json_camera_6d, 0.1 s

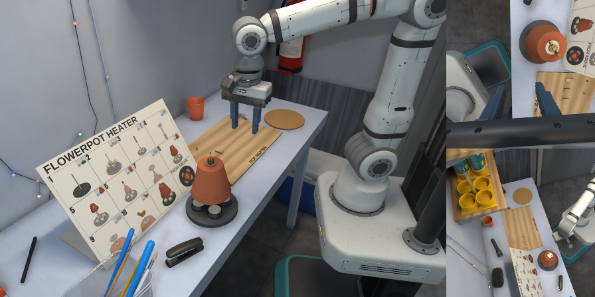R 56 -58 797, 0 82 58, -89 -26 37, 45. Camera 1500, 0 -82 -57
{"arm": {"position": [0.056, -0.058, 0.797], "rotation": [-0.450, 0.516, -0.729, -0.893, -0.256, 0.371], "gripper": 0.045}}

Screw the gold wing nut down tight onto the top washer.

{"done": true}
